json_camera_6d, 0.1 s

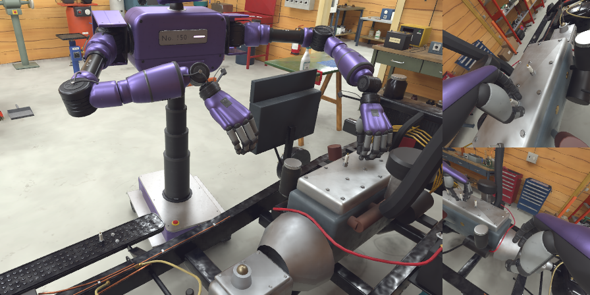R 91 -29 1450, 20 76 62, 69 34 -64, 66, tips 26 36 218, 37 128 220, 7 128 219, -22 129 212, -48 132 191. L 690 27 1656, -4 88 48, -4 -48 88, 25, tips 26 -56 217, 37 -107 220, 7 -108 219, -22 -109 213, -48 -112 191. Camera 1677, 5 -88 -47
{"right": {"position": [0.091, -0.029, 1.450], "rotation": [0.694, -0.559, 0.453, 0.691, 0.342, -0.637], "gripper": 0.066, "thumb": [0.026, 0.036, 0.218], "index": [0.037, 0.128, 0.220], "middle": [0.007, 0.128, 0.219], "ring": [-0.022, 0.129, 0.212], "little": [-0.048, 0.132, 0.191]}, "left": {"position": [0.690, 0.027, 1.656], "rotation": [-0.999, -0.014, -0.049, -0.037, -0.480, 0.876], "gripper": 0.025, "thumb": [0.026, -0.056, 0.217], "index": [0.037, -0.107, 0.220], "middle": [0.007, -0.108, 0.219], "ring": [-0.022, -0.109, 0.213], "little": [-0.048, -0.112, 0.191]}}

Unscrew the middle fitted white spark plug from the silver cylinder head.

{"right": {"position": [0.091, -0.028, 1.450], "rotation": [0.694, -0.559, 0.453, 0.691, 0.343, -0.636], "gripper": 0.066, "thumb": [0.026, 0.035, 0.218], "index": [0.036, 0.127, 0.220], "middle": [0.007, 0.128, 0.220], "ring": [-0.022, 0.129, 0.212], "little": [-0.048, 0.132, 0.191]}, "left": {"position": [0.691, 0.027, 1.658], "rotation": [-0.988, -0.112, 0.106, 0.146, -0.468, 0.872], "gripper": 0.025, "thumb": [0.026, -0.056, 0.218], "index": [0.037, -0.107, 0.220], "middle": [0.007, -0.108, 0.219], "ring": [-0.022, -0.109, 0.213], "little": [-0.048, -0.112, 0.191]}}
